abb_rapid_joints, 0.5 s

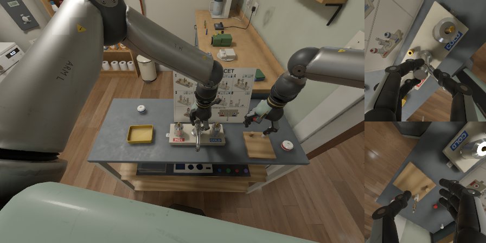R joints 109 39 -119 100 -71 12 92, 543 -246 159, -1 0 -100, 56 83 0, 59, tips 0 -39 145, 23 37 146, 0 38 147, -23 37 147. L joints 112 1 -129 92 -52 17 -141, 535 10 124, 5 3 -100, -78 -63 -6, 50, tips 0 26 144, 23 -11 145, 0 -42 147, -23 -15 145. Torso joints 760. Base. Head 11 53. Camera 129 12 678, 59 12 -80, 19 -98 0
T_ROB_R: MoveAbsJ [109.2,39.5,-119.5,99.5,-70.9,12.0,92.2], vmax, fine, tool0;
T_ROB_R: g_MoveTo 58.9;
T_ROB_R: Set_thumb [0.0,-39.0,145.1];
T_ROB_R: Set_index [23.0,37.3,146.5];
T_ROB_R: Set_middle [0.0,37.6,146.8];
T_ROB_R: Set_ring [-23.0,37.0,146.7];
T_ROB_L: MoveAbsJ [112.0,1.5,-129.3,92.2,-52.1,17.4,-141.3], vmax, fine, tool0;
T_ROB_L: g_MoveTo 49.9;
T_ROB_L: Set_thumb [0.0,26.0,144.5];
T_ROB_L: Set_index [23.0,-10.8,144.8];
T_ROB_L: Set_middle [0.0,-41.6,147.1];
T_ROB_L: Set_ring [-23.0,-15.1,145.2];
Set_torso [759.9];
Set_base [0.0,0.0,0.0];
Set_head [11.0,53.1];

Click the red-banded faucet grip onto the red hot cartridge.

T_ROB_R: g_MoveTo 59.2;
T_ROB_R: Set_thumb [0.0,-38.6,145.1];
T_ROB_R: Set_index [23.0,37.7,146.5];
T_ROB_R: Set_middle [0.0,37.5,146.3];
T_ROB_R: Set_ring [-23.0,37.6,146.7];
T_ROB_L: MoveAbsJ [112.0,1.5,-129.3,92.2,-52.2,17.4,-141.2], vmax, fine, tool0;
T_ROB_L: g_MoveTo 53.0;
T_ROB_L: Set_thumb [0.0,30.1,144.2];
T_ROB_L: Set_index [23.0,-28.4,146.2];
T_ROB_L: Set_middle [0.0,-40.9,146.1];
T_ROB_L: Set_ring [-23.0,-27.6,146.7];
